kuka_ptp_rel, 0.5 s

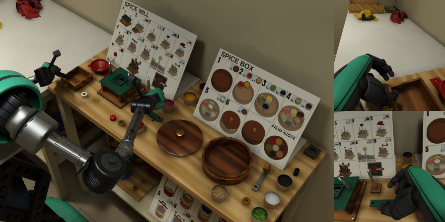R joints 26 61 -45 101 57 -27 62, 526 -212 127, 16 66 -73, 97 -24 0, 24, tips 15 20 125, 15 74 125, 7 43 74, -10 40 66, -21 39 60. L joints -5 12 -26 110 -44 -86 131, 438 224 59, 66 2 -75, 1 -100 -1, 30, tips 15 -25 124, 24 -69 125, 6 -69 125, -10 -40 66, -21 -39 60. Torso joints 417. Base. Camera -265 -1013 1231, 52 46 -72, 66 -75 0

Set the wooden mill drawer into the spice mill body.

R: PTP_REL {A1 0.03, A2 -0.11, A3 -0.05, A4 -0.15, A5 0.02, A6 0.02, A7 -0.10}
R: GRIP(24.3)
L: PTP_REL {A1 2.36, A2 0.02, A3 -0.24, A4 -4.21, A5 0.83, A6 1.11, A7 1.86}
L: GRIP(29.8)
